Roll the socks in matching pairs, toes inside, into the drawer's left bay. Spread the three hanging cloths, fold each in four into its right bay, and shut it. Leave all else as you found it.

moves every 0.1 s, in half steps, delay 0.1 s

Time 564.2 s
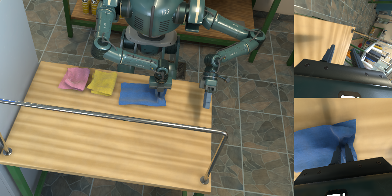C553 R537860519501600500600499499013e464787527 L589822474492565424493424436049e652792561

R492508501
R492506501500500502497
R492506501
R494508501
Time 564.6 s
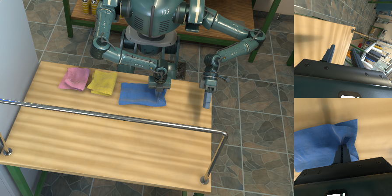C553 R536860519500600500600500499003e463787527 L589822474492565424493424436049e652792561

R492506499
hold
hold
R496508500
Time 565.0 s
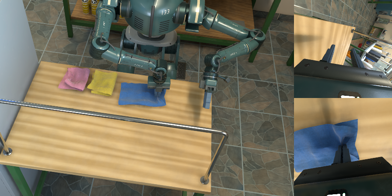C553 R535860519501600500600499499003e462787527 L589822474492565424493424436049e652792561

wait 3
R498502500
R496500500
R494496501500502500495
R492490501
R494484501
R494482501
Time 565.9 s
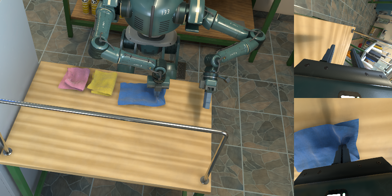C553 R534859519501600500600499498002e461786527 L589823474492565424493424436049e652792561

R494480501500500502500
R494482501
R494482501
R494484501
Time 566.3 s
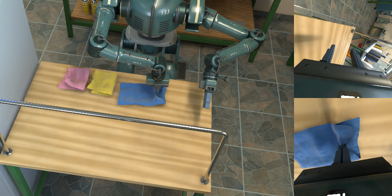C553 R533855519500600500600500498002e460784527 L589822474492565424493424436049e652792561

R496488498
R498492498
hold
hold
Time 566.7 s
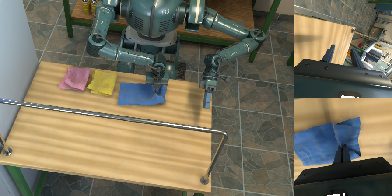C553 R532853519500600500600500498002e459783527 L589822474492565424493424436049e652792561

hold
R502504502
R504508502500502502500
R506514499
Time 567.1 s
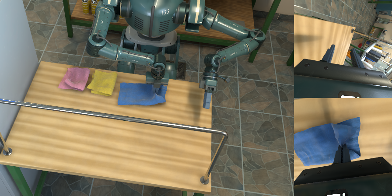C553 R532853519500600500600500498002e459783527 L589822474492565424493424436049e652792561

R510518499500500502500
R512518501500500502500
R514516501500500504500
R512512501
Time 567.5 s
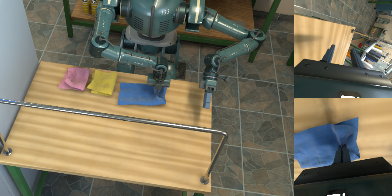C553 R534856519498600500600502497002e462785527 L589823474492565424493424436049e652792561

R512510501500500502510
R512506499500500502509
R512504499500500504517
R512502499
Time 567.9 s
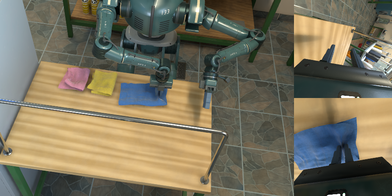C553 R537858519496600500600504497011e466786527 L589822474492565424493424436049e652792561

R510502501500500504517
R510500501
R510502501500500502508
R510502499500500502500
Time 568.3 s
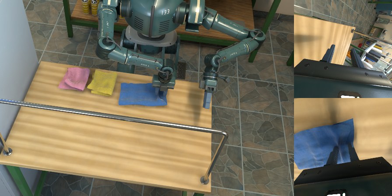C553 R539858519494600501600506497035e470786527 L589823474492565424493424436049e652792561

R510502499500500502508
R508500499
R508500499498500502506
R508500501
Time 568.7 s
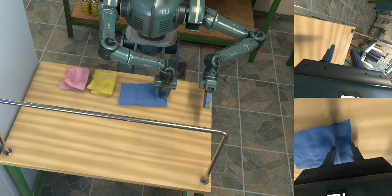C553 R541859519492600501600508497050e472787527 L589823474492565424493424436049e652792561

R508502501500500502503
R506502499
hold
hold
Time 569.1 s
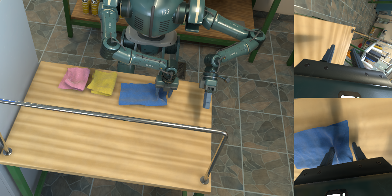C553 R543859519491600501600509497055e475787527 L589823474492565424493424436049e652792561

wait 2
R500504500
R500506500
R500506500
R500506500
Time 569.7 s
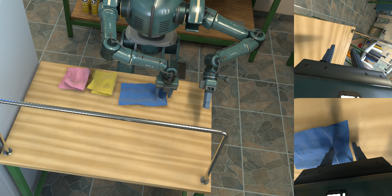C553 R543860519491600501600509497055e475787527 L589823474492565424493424436049e652792561

R500506500
R498508500
hold
R498506500500498502495
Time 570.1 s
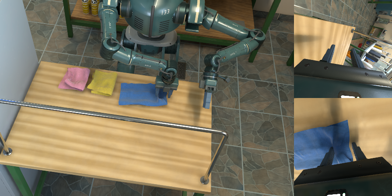C553 R543860519492600500600508497055e474788527 L589822474492565424493424436049e652792561

R496504498
R494504499500500504491
R490504499
R488504499500500504495
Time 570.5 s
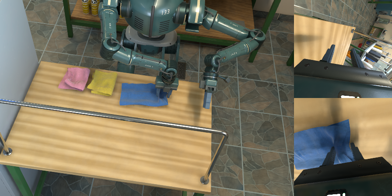C553 R543860519491600500600509498046e474788527 L589823474492565424493424436049e653792561

R488504499501498506500
R488504499501500506495
R490504499
R488504499498500504495
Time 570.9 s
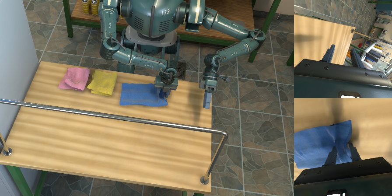C553 R541860519490599500599510499037e474787527 L589823474492565424493424436049e652792561

R488504499499500506500
R488504499501500508495
R488506499
R488506499501500506495
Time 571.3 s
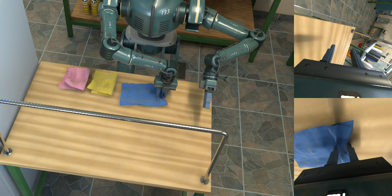C553 R540860519487599500599513499029e474787527 L589822474492565424493424436049e652792561

R486506499
R488504499501500508495
R488504499501500508500
R488504499499500508493
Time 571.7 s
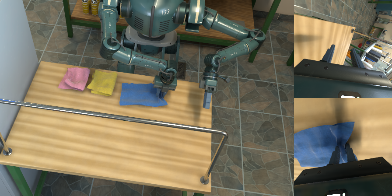C553 R539860519485599500599515499020e474787527 L589823474492565424493424436049e652792561

R486506499499500508500
R488506499501500508492
R488506499501502510500
R488504499501502510494
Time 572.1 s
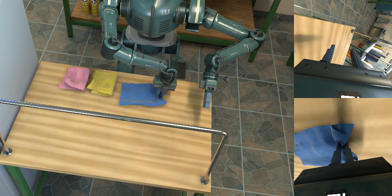C553 R538860519481598500598519499012e475786527 L589822474492565424493424436049e652792561

R486504499499500510494
R488506499499500508494
hold
R492504501
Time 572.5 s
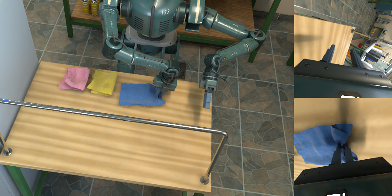C553 R537860519477597500597523499012e477786527 L589822474492565424493424436049e652792561

hold
hold
hold
R496500500500500500500
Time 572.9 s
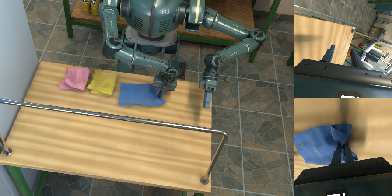C553 R536860519477597500597523498012e477786527 L589823474492565424493424436049e652792561

R494500499
R492494499502500498500
R492488499502500496500
R492484501
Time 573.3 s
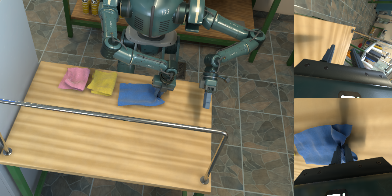C553 R535859519478597500597522499012e476786527 L589823474492565424493424436049e652792561

R492484501500500496500
R492484501499500494500
R492484499499500494500
R492484501501500494500
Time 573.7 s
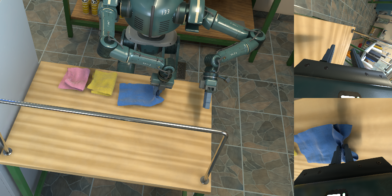C553 R533856519481598500598519499012e471784527 L589822474492565424493424436049e652792561

R494486501
R496490500500500496500
R498492498
R498496498
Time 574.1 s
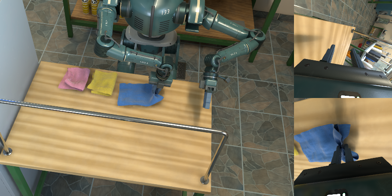C553 R532853519485599500599515499012e468783527 L589823474492565424493424436049e652792561

hold
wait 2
R498496500500500498500
R494492501502500496500
R490484501501500494500
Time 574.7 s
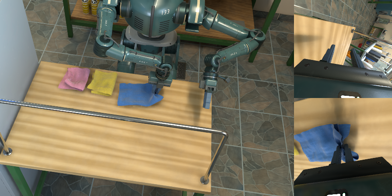C553 R532852519485599500599515499012e467783527 L589823474492565424493424436049e652792561

R486480501499502492500
R482478500499502490500
R478478500501500488500
R478482500501500488500
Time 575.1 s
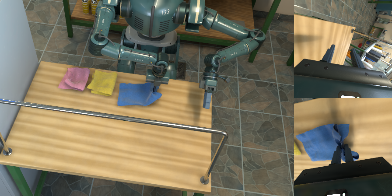C553 R529849519491600500600509498012e460781527 L589823474492565424493424436049e652792561

R478486500499500488500
R476488500499500488500
R474490501501500488500
R474494501501500490500
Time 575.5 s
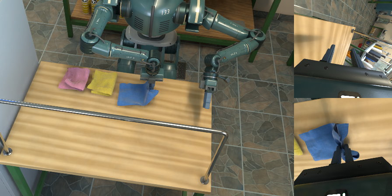C553 R524845519500600500600500498012e450781529 L589823474492565424493424436049e652792561

R472494499501500490500e453498515
R472496499501500488500e453500517
R470496499499500488500
R472500501499500488500
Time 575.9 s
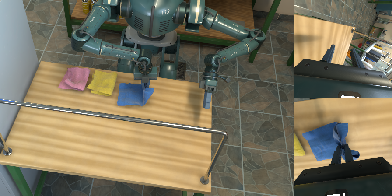C553 R518844519509600501600491498012e440781532 L589822474492565424493424436049e652792561

R472502501499500490500
R472506501501500490500
R472508499501500490500
R472512499501500490500
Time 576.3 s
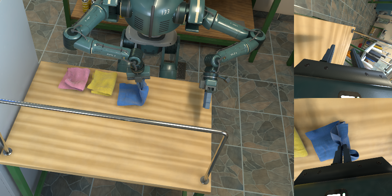C553 R512844519517599500599483498005e430783537 L589823474492565424493424436049e652792561

R474512501499500490500
R474512501499500490500
R474514501499500490500
R474514501501500490500
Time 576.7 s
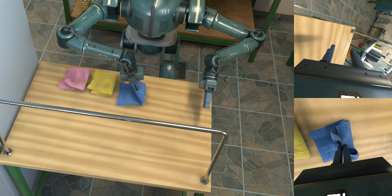C553 R507847519524597500597476498005e422786542 L589823474492565424493424436049e652792561

R476514498499500492500
R476516500499500492500
R476516500499500492500
R476518500501500492500
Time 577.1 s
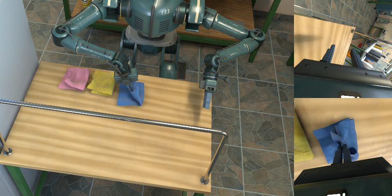C553 R502850519530595500595470498005e416789548 L589823474492565424493424436049e652792561

R480516500499500492500
R484514500499500494500
R490508501
R496504500
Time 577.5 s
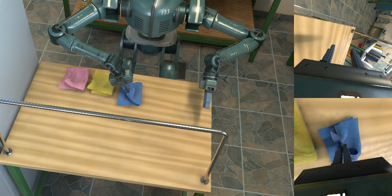C553 R497853519536593499593464498005e411792553 L589823474492565424493424436049e652792561

hold
hold
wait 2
R498502498500500504504
R498502498501500508500
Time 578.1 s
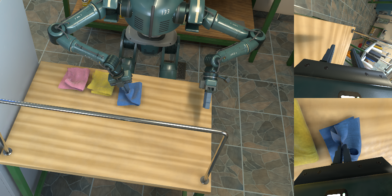C553 R497854519536593500593464498005e410792553 L589823474492565424493424436049e652792561

R496504498501500510507
R496504500499500512500e509486487
R494506501499500512505
R492506501499500514500
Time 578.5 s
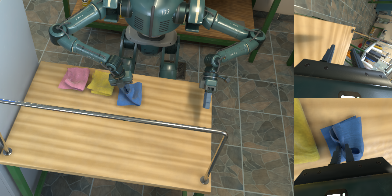C553 R496854519529596500596471498014e412791551 L589823474492565424493424436049e652792561

R492506499501500514500
R488508499502500516500
R482508500500500518500
R478506502500500518500
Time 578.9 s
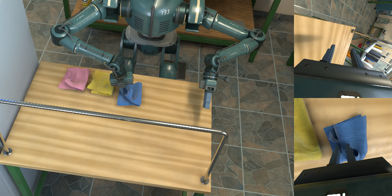C553 R494856519519598500598481498019e415789548 L589822474492565424493424436049e652792561

R478504502500500516500
R478502502501500512500
R478500500501500508500
R476500500501500506500
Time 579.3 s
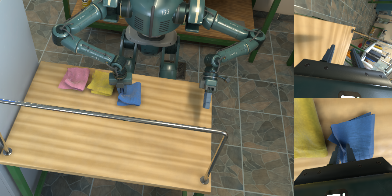C553 R490857519508600500600492498019e416788547 L589823474492565424493424436049e652792561

R478500502501500506500
R480498502501500506500
R482494500501500506503
R484486500498500504500
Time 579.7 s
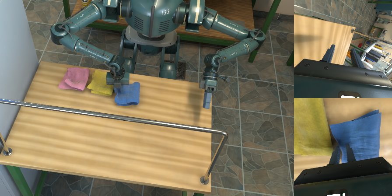C553 R485856520504600500600496498019e415787548 L589823474492565424493424436049e652792561

R488478501498500504503
R492474501
R498474498500500502505
R502474498
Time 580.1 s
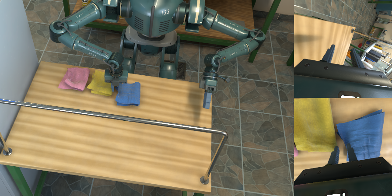C553 R482852520501600500600499498025e414785549 L589823474492565424493424436049e652792561

R504474500500500500504
R508474499e506480495
R508474497
R508480497
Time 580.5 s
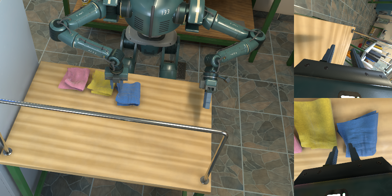C553 R483847519501600500600499498034e414782549 L589822474492565424493424436049e652792561

R506488497
R504494500
R502498500500500500503
hold
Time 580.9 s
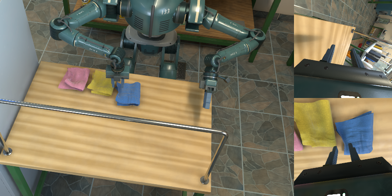C553 R484844519501600500600499498034e415780548 L589823474492565424493424436049e652792561

hold
hold
hold
R508500499
R518502498502500500506
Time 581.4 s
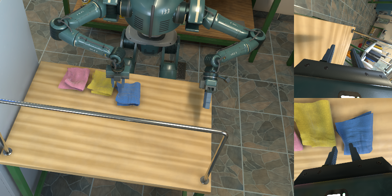C553 R484844519501600500600499498037e415780548 L589823474492565424493424436049e652792561

R530508495
R538514494500500502509
R540518494
R536522494
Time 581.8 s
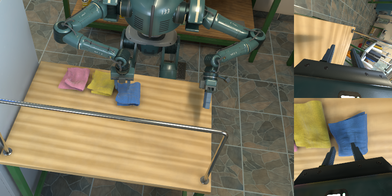C553 R491846518500600500600500498048e420781544 L589823474492565424493424436049e652792561

R530528495
R524532498
R518538498
R514542499
